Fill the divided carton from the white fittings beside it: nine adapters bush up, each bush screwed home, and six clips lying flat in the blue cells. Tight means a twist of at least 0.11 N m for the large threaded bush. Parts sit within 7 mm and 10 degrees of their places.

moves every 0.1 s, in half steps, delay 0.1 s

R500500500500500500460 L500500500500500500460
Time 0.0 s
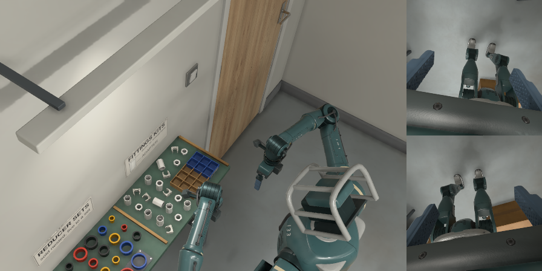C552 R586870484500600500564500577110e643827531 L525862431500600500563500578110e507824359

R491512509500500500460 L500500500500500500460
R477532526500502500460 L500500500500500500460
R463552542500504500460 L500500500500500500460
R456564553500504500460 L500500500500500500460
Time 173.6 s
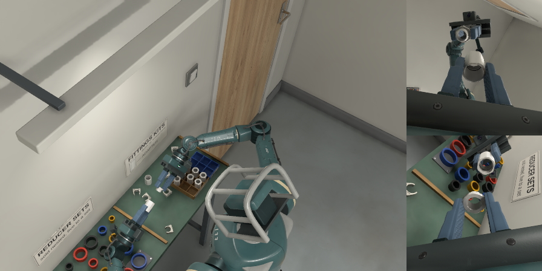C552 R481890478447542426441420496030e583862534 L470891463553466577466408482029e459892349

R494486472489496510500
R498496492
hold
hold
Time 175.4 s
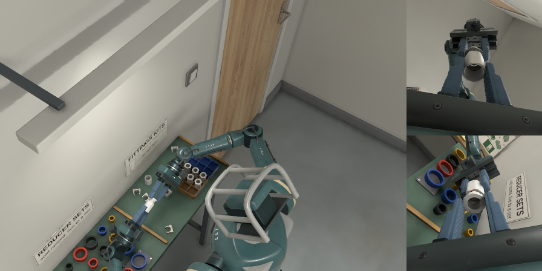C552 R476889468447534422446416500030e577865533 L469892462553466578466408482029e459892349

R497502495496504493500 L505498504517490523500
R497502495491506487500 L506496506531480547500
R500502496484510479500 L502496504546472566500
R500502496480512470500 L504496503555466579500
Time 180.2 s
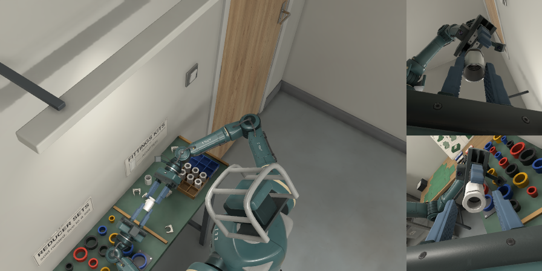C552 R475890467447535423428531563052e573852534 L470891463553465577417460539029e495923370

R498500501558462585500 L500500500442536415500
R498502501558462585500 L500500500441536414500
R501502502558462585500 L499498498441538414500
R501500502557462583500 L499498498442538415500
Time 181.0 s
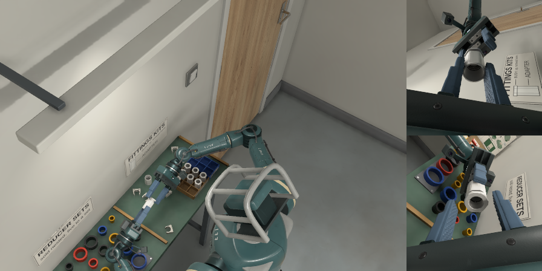C552 R475890468447535423462409485052e576867533 L470891463553466578491589545029e485918359

R502500499556462584500 L500500500442538415500
R500500500558462585500 L497498499442538415500
R497500499558462585500 L499500498442538415500
R499500498558462585500 L500500500440538416500
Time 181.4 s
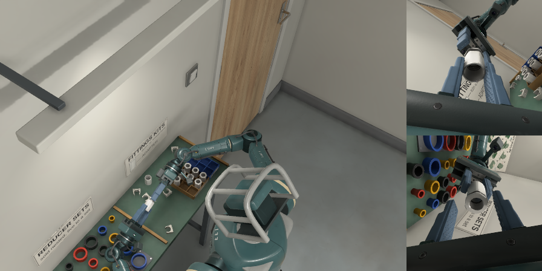C552 R475890467447534423530422445052e577874531 L470891463553465577556583498029e478913355

R500500500558462585500 L500500500440536416500
R502500499558462585500 L500500500442536415500
R500500500555462582500e501520493 L500500500443536417500
R500500500550466573500 L498500501448534428500
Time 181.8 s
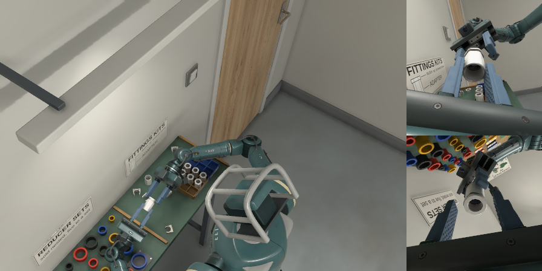C552 R475890467447534422578485440052e577879529 L470891463553466578585524453029e472908351

R500502500541474560500 L500500500459528440500
R500500500522486533500 L500500500477514465500
L500500500492504489500
R500500500501498502500
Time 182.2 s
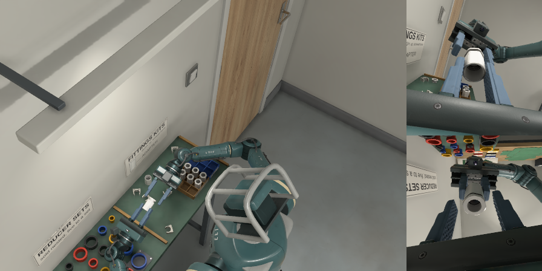C552 R475890468447534423584519450052e577881528 L470891463553466578580489441029e469905350

R500500500500500500473
hold
hold
hold
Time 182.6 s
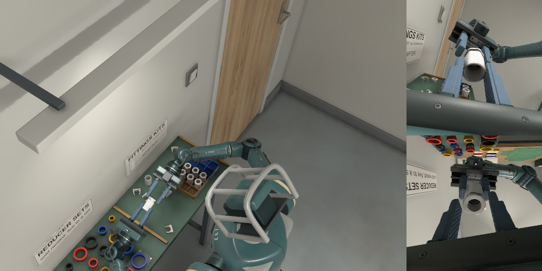C552 R475890468447534423584519450031e577881528 L470891463553466578580489441029e469905350

hold
hold
R500500500498500496500 L500500500503498505500
R500500500483510477500 L500500500517490523500
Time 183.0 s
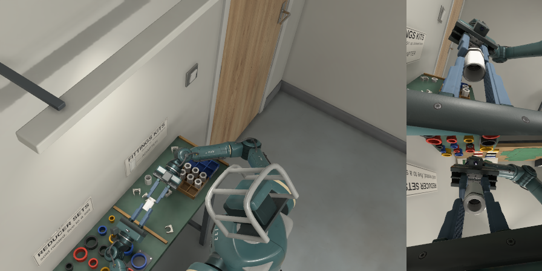C552 R475890468447534422585518450030e577881528 L470891463553466578580491441029e469905351

R499500498469520453500 L500500500533480546500
R499500498456530433500 L500498500546472566500
R500500500445536422500 L502500499555466578500
R500500500443538417500 L503500501557464583500e535530515
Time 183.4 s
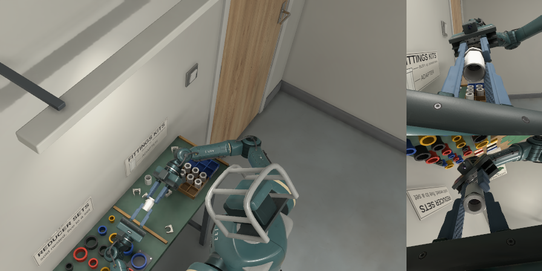C552 R475890467447534422568463437030e577878530 L470891463553466578582545464029e473909352

R498500501442538415500 L502498499558462585500
R498502501443538413500 L502500499560462584500
R498502501444540414500 L502500499561462585500
R499502503444540414500e499460512 L503498501559464586500
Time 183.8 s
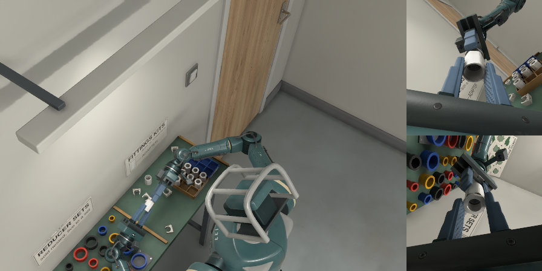C552 R475890467447534422510411455030e576872531 L470891463553466578539591514029e481915356

R499502503444540414500 L503498501558464585500
R499502503444538414500 L502498499560464584500
R498502501444538414500 L502498499561464585500
R498504501444538414500 L502496499560464584500
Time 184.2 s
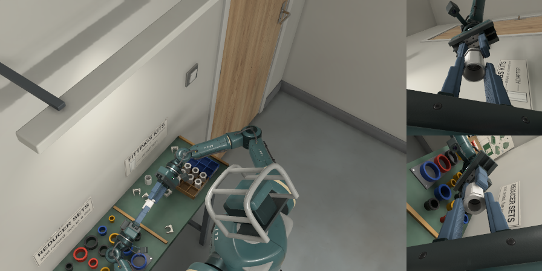C552 R475889467447533422444417502030e576865533 L470892463553466578469578554029e487919361

R499504503444538414500 L502498499560464584500
R499504503443538413500 L500496500561464585500
R499504503444538412500 L500496500560464584500
R499504503445538414500 L500496500562464583500
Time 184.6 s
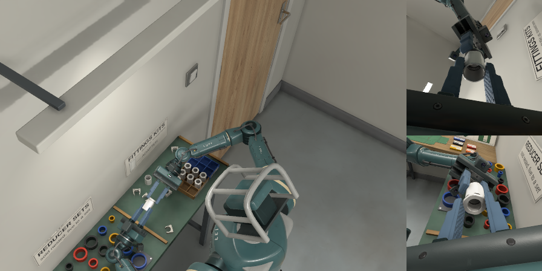C552 R475889467447534422415477548030e574858534 L470892463553467578421515559029e492922365

R498504501444538414500 L500496500563464584500
R500504500444538414500 L499496498561464585500e523506531
R500504500444536416500 L498498501559464582500
R501504502452532426500 L498498501552468572500
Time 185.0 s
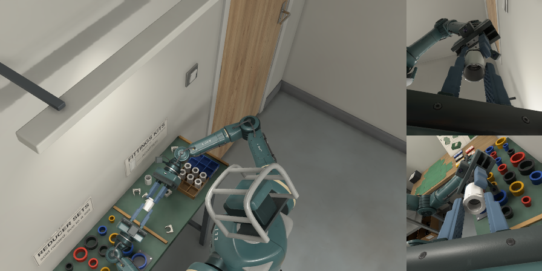C552 R475889467447534422441551562030e572851534 L470892463553466577424441526029e497923372

R500504500462526441500 L498498501541476555500
R500504500478514467500 L497498499523486531500
L499498498508494511500
hold
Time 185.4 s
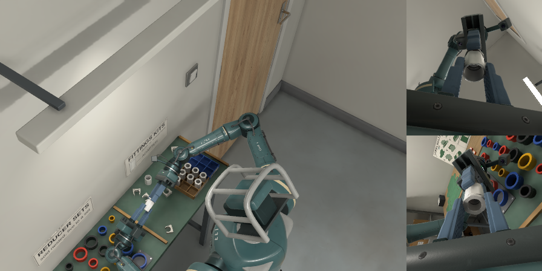C552 R474890467447534422466576556030e571848534 L470892463553466577441419505029e498923373

R502502499502500499500
hold
hold
R503504501503500501512
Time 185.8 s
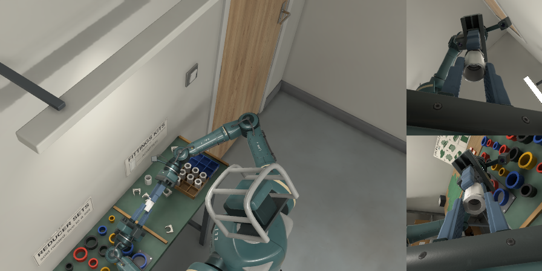C552 R474890467447534422467576556030e571848534 L470891463553466577441419505029e498923373

hold
hold
hold
R499500498502498504510 L501502502498502496490
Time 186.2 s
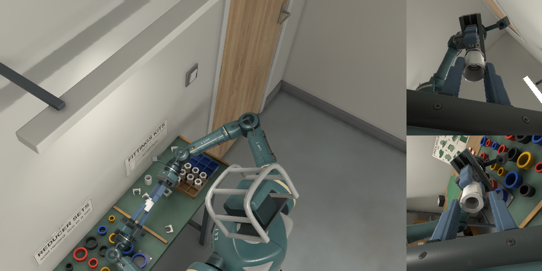C552 R475890467447535423467575557042e571848534 L470891463553465577441419505029e498923373

R499500498517488523500 L501502502489506483500
R500500500532478548500 L500500500476514467500
R500500500544470567500 L500500500462524445500
R502500499555466578500 L500498500449532425500
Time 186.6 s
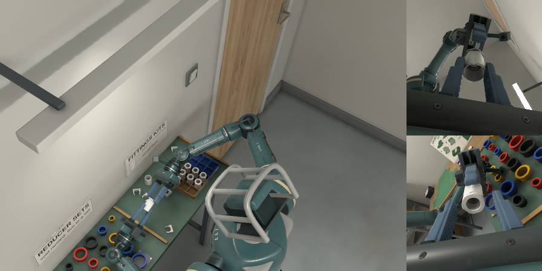C552 R475890467448534422438547563052e572852534 L470891463553465577425439524029e497923371

R500500500558464585500 L502500499443536417500
R500500500558462585500 L501500497443538417500e483496482
R501500502558462585500 L500500500442536415500
R500500500558462585500 L500500500442536415500
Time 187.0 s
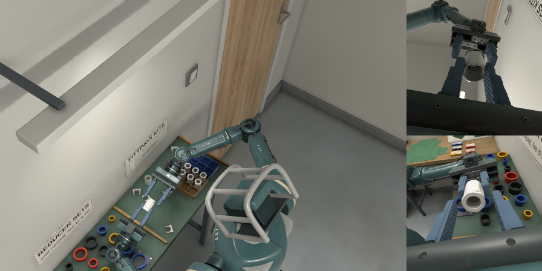C552 R475890467447535423415472545052e574859534 L470891463553465577420510559029e493922367

R500500500558462585500 L500500500442536415500
R500500500558462585500 L500500500442538415500
R500500500558462585500 L500500500443538417500
R500500500558462585500 L499500498443536417500
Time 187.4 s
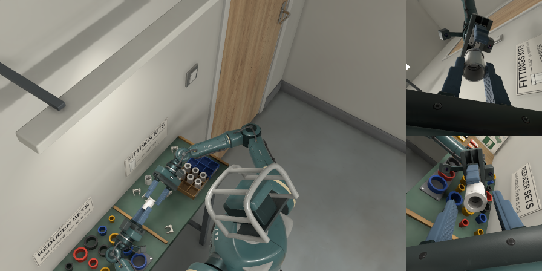C552 R475890467447535423448415497052e575866533 L470891463553465577466575557029e487919362

R499500498557462583500 L499500498443536417500
R499500498556462584500 L500500500443536417500
R500500500556462586500 L500500500440538416500
R501502502558462585500 L500498500440538416500
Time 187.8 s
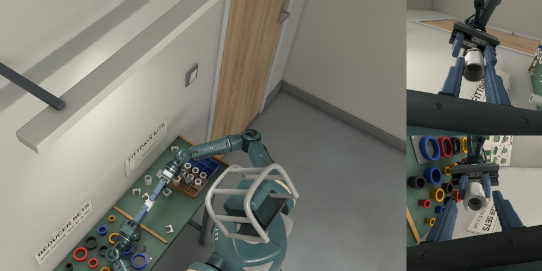C552 R475890467447534423514413452052e576873531 L470891463553466578534592518029e481915356

R502500499558462585500e501520493 L500498500443536417500
R499500498558462585500 L500500500443536417500
R499500498557462583500 L500500500443536417500
R500500500556464581500 L499502498445536421500e477480490
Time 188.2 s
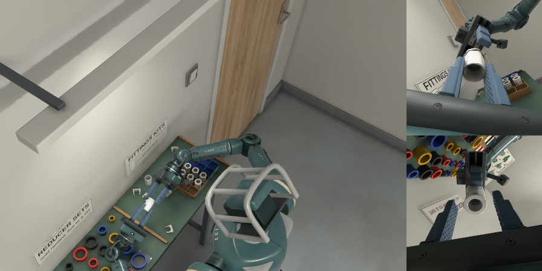C552 R475890467447534423571468437052e576878529 L470891463553466578580551468029e474910353

R501502502550468573500 L499500498455530436500
R500500500540472558500 L500500500469520455500
R500500500522484533500 L500500500483510477500
L500500500
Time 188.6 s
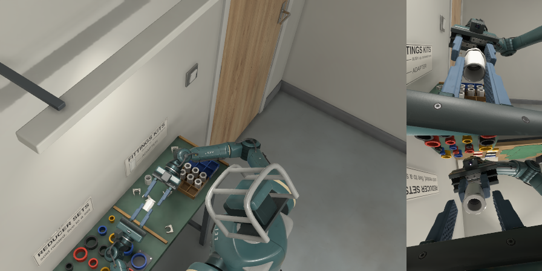C552 R475890467447534422585519451052e576882528 L470891463553466578584510447029e471907351

R502500499501500502500 L500498500500500500500
R500500500500500500467
hold
hold
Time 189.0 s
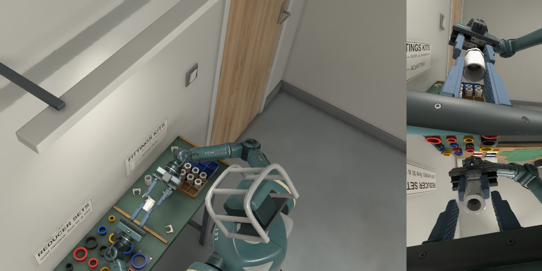C552 R475890467447534422585520451039e576882528 L470891463553466578584510447029e471907351

hold
hold
hold
R500500500498502496500 L500500500504498503500
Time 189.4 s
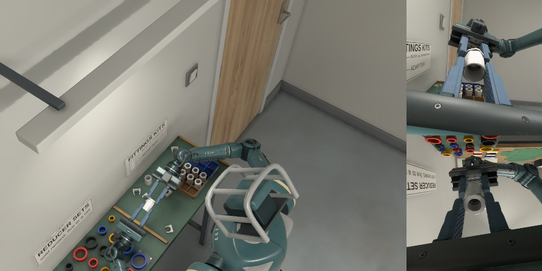C552 R475890467447534422585520451030e576882528 L470891463553466578584510447029e471907351

R500500500488508481500 L500500500515492519500
R500500500473516462500 L501500502527482538500
R500500500460526442500 L501500502541474560500
R499500498450534427500 L500500500551468575500
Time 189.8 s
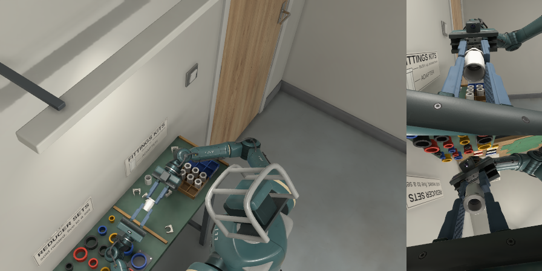C552 R475890467447534422579488440030e576880529 L470891463553466578582542462029e474910353

R499500498445536421500 L502500499556464581500
R500500500445536418500e498468513 L503500501557462583500
R500500500445536418500 L501500502557464583500
R498500501445538418500 L500500500557464583500
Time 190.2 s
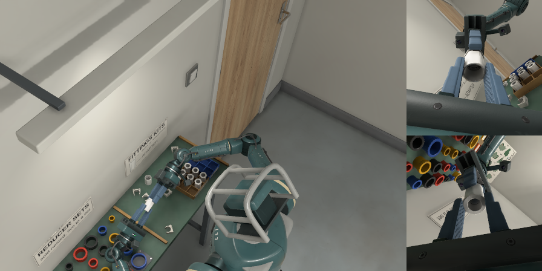C552 R475890467447534422536426443030e576874531 L470891463553466578544590510029e480915356

R497500499444538416500 L500500500558464585500
R500502500444538416500 L502498499560464584500
R500502500445538418500 L503500501559464582500
R498502501445536418500 L501498502558464585500
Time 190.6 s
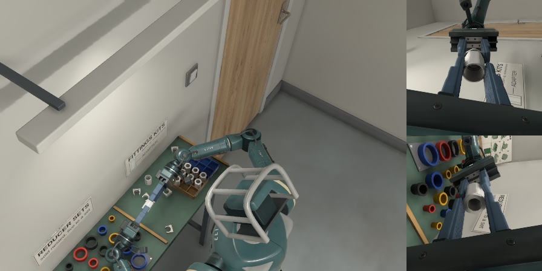C552 R475890466447534423470407480030e576869532 L470891463553466578478583552029e486919360

R498504501444536416500e494464506 L500498500558464585500e531514529
R498504501444538416500 L500498500559464582500
R500504500445538418500 L500496500559464582500
R500504500445536418500 L502496499560464584500
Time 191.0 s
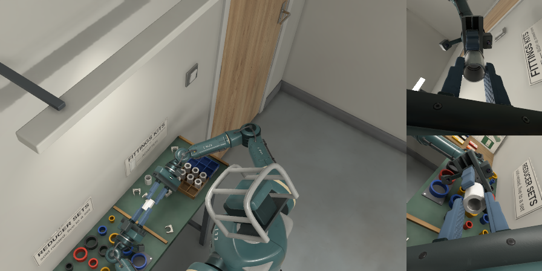C552 R474890466447534423423443529030e574862534 L470892463553466578425525561029e492922366

R500504500444536416500 L500496500560464584500
R500504500444536416500 L500496500560464584500
R500504500445536418500 L500498500560464584500
R500502500446536420500 L500498500558466580500
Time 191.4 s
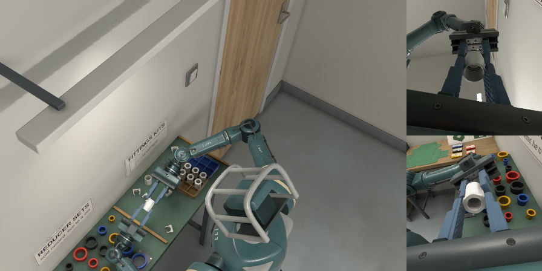C552 R474890466447534422421514560030e573855534 L470892463553466578420450533029e496923370

R500502500454530429500 L500498500550470569500
R499502498463524443500 L500498500541476555500
R497502499473520458500 L498498501531482542500
R499500498479514468500 L499500503523486531500
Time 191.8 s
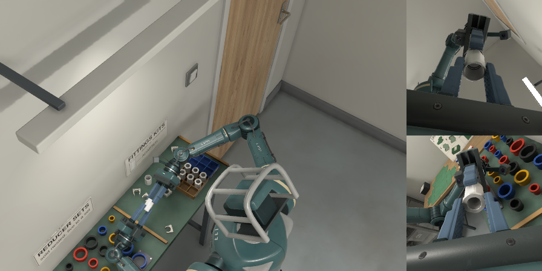C552 R474890467447535423449560562030e571850534 L470891463554466577446416500030e498923374

R501500497484508479500 L501500502516490521500
R503500496488506486500 L500500500510492515500
R501500497492504489500 L500500500508494511500
R499500498493504490500 L501500502507494510500
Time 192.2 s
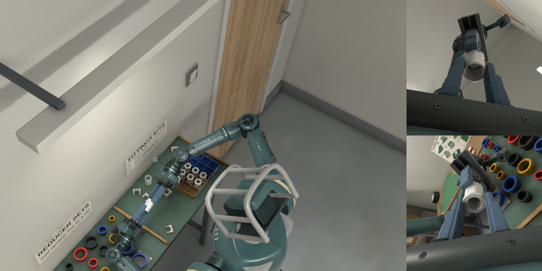C552 R474890466447535422460570559030e571849534 L470891463554466577456411491029e499923374

hold
R500500500
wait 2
L500498500501500502513
hold
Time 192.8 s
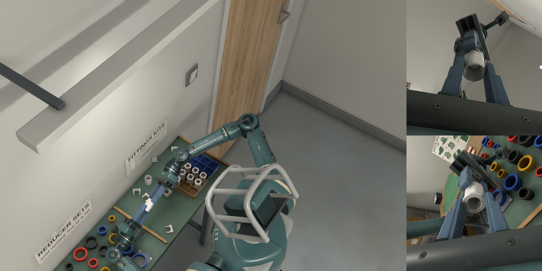C552 R474890466448534422461572558030e571849534 L470891463553466577458410489029e499923374

hold
hold
R502498504
R517490523
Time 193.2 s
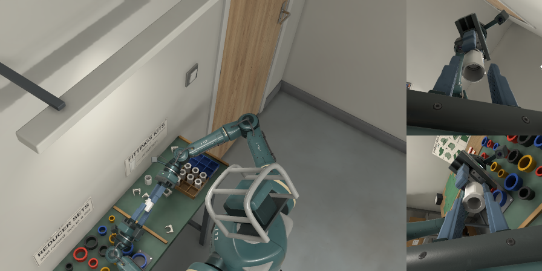C552 R474890466447534422462572558030e571849534 L470891463553466577458410489042e499923374

R532482544503498501500
R537492548513488502500
R532508540520478503500 L500500500497502495503e505502504
R525516530522474504500 L498502501477514465500e499500498
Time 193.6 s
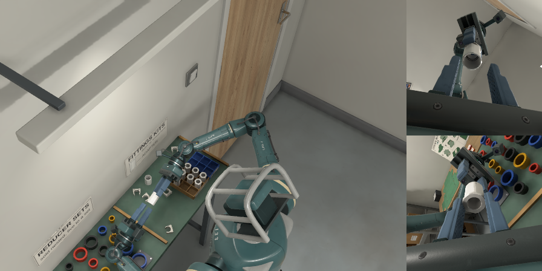C552 R481888475451538421457568560030e578846535 L470891463553466577458410489042e499923375

R522520525525474505500 L500502500453530432500
R521522523526472507500 L500500500443536417500
R521522523526472507500 L500500500442536415500
R521522523525474505500 L500500500442538415500
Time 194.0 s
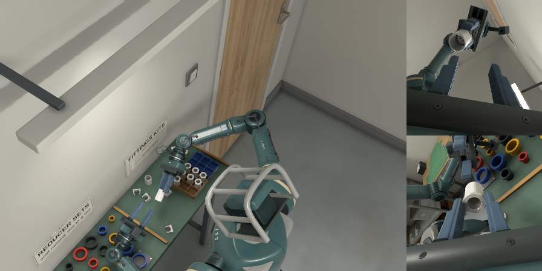C552 R486893480466551421442555561030e576843534 L470891463553465577422444528045e496923371

R521522523525474505500 L499500498442538415500
R521522523525472505500 L499500498442536415500e483496480
R520520525526472507500 L500500500440536416500
R519520524525474505500 L501500502442538415500
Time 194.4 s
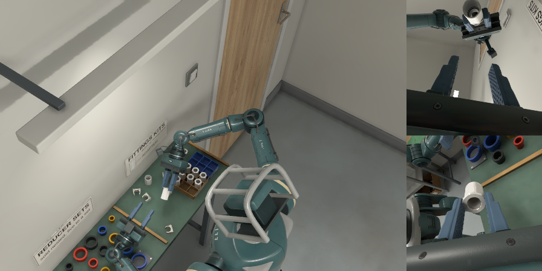C552 R490898486479565427428541556030e574841534 L470891463553465578422518561045e492922366

R520522525525474505500 L502500499442538415500
R520522525525472505500 L499500498442538415500
R520520525526472507500 L500498500440536416500
R518520526526474507500e494484497 L500500500440536416500
